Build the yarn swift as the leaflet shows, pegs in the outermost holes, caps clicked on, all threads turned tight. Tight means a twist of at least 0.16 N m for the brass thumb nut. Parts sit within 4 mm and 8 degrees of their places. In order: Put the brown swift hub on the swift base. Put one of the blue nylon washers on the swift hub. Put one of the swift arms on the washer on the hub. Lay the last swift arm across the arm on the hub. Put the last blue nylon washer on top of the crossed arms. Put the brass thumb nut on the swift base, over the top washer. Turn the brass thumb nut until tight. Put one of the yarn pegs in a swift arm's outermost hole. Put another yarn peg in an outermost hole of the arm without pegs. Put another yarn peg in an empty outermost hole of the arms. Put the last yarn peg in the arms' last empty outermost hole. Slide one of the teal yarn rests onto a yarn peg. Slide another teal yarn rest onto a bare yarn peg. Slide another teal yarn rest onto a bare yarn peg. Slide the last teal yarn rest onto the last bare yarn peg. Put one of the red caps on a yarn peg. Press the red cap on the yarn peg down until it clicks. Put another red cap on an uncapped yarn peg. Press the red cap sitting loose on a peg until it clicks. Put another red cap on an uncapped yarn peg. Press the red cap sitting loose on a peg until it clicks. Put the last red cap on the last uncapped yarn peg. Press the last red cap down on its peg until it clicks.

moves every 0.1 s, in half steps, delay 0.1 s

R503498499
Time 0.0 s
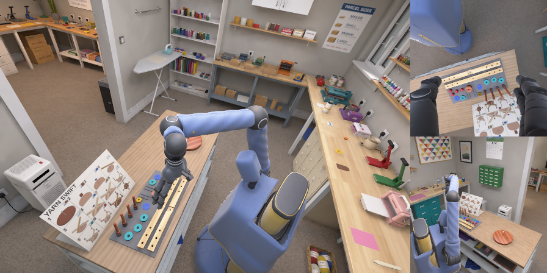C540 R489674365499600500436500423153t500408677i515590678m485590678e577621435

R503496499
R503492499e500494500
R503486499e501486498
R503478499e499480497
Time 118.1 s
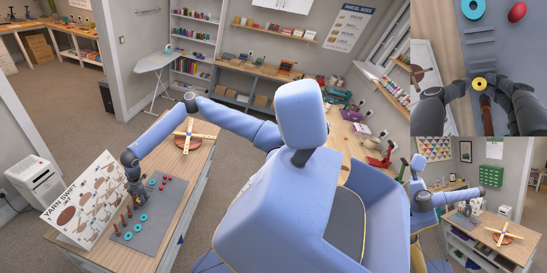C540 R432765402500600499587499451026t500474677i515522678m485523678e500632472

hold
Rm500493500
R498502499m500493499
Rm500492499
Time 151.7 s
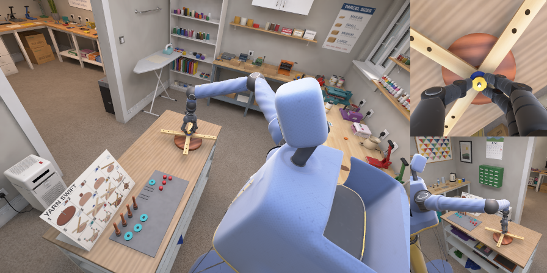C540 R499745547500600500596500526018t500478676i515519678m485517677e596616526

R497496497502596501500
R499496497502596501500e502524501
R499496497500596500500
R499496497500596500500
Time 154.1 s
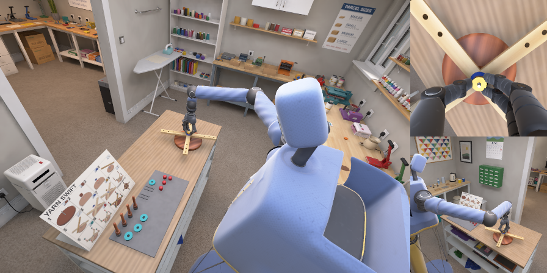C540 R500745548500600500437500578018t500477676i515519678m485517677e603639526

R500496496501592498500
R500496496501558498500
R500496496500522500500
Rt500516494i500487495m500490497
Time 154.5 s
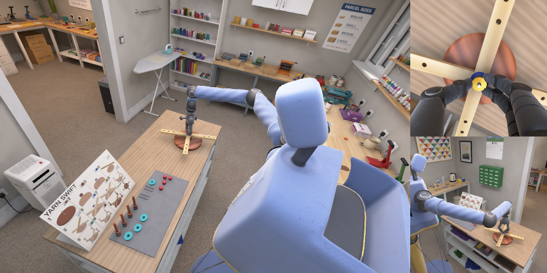C540 R500745548500600500486500599018t500477676i515519678m485517677e603642526

R502496496i500486495
Rt500517493i500485494m500489496
hold
hold
Rt500513495i500488496m500492497
Rt500512496i500489496m500493498
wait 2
Rt500507498i500494498m500496499
Rt500501500i500499500m500499500
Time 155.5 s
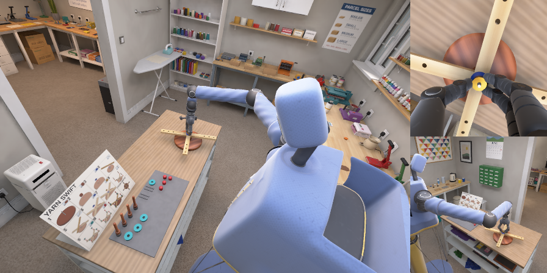C540 R500745548500600500486500599021t500476677i515520678m485519678e603642526

Rt500499500i500501500m500501500
Rt500498500i500502500m500503500
Rt500496500i500503500m500504500
R502496496i500503500
Rt500498500i500503500m500503500
Rt500501500i500503500m500501500
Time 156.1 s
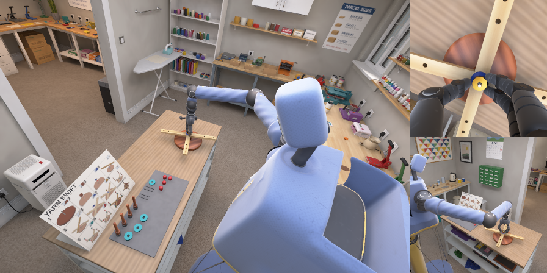C540 R500745547500600500486500599028t500472677i515523678m485522678e603642526

hold
Rt500501500i500502500m500503500
Rt500499500
hold
R499496497500482500500e491494501
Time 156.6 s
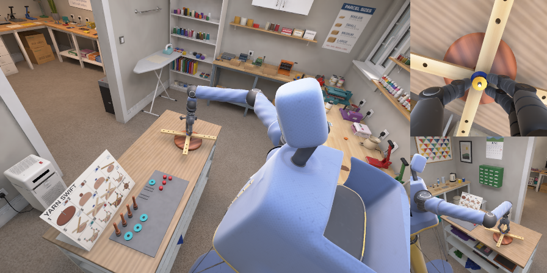C540 R500745547500600500486500599031t500473677i515526678m485526678e603642526

R501496498500446500500m500501500
R501496498502418501500
R501498498500408500500
R501496498500406500500e493484501
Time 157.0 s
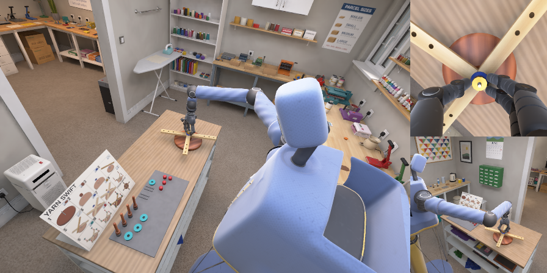C540 R500745548500600500444500583032t500472677i515526678m485526678e603640526

R498496499500408500500
R500496500500404500500
R500496500500404500500
R498496499500404500500e494486500
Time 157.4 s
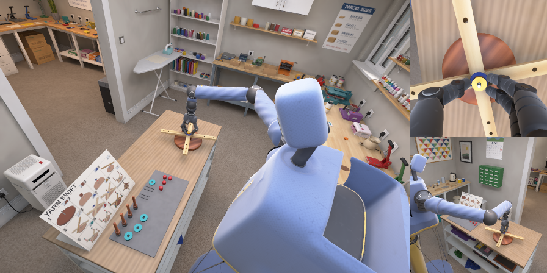C540 R500745548500600500403500526032t500472677i515526678m485526678e602637526

R499496497500402500500
R500496496500402500500
R499496497500404500500
R499496497500404500500e487482501
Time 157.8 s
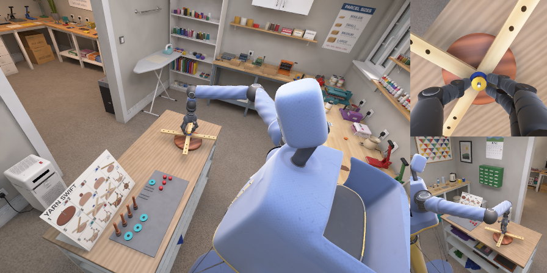C540 R499745548500600500411500454032t500472677i515526678m485526678e602634526

R499496497500402500500
R497496497500402500500
R500498496498404499500
R500496496500406500500
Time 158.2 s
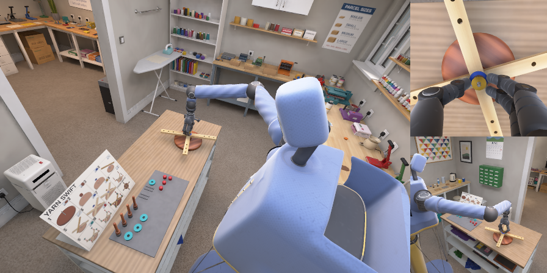C540 R499745548500600500466500406032t500472677i515526678m485526678e600630526

R500496496500404500500
R500496496500402500500e488480502
R498496495500402500500
R499494493500404500500
